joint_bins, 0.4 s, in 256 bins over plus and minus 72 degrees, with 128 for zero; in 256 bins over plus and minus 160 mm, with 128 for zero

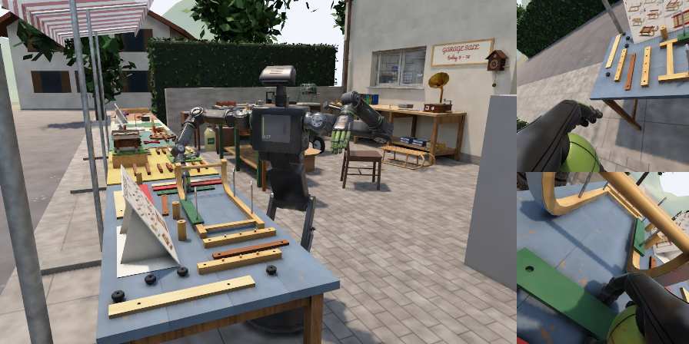R joints 69 99 -104 105 128 -31 -71, 315 -437 14, 1 0 -100, 71 70 1, 52, tips 15 12 124, 24 79 125, 7 79 125, -10 40 66, -21 39 59. L joints 16 83 17 122 86 -89 25, 382 385 311, 0 0 -100, -100 9 0, 96, tips 15 12 123, 21 -106 124, 4 -106 125, -13 -107 122, -28 -104 102. Torso joints 454. Base. Camera 1860 658 592, -89 -38 -25, -39 92 0

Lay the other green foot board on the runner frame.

128 128 128 128 128 128 128 85 128 127 128 128 123 128 128 123 128 128 128 128 128 128 128 128 128 128 128 128 128 128 255 128 128 128 128 128 128 128 128 128 128 128 128 128 128 128 128 128 128 128
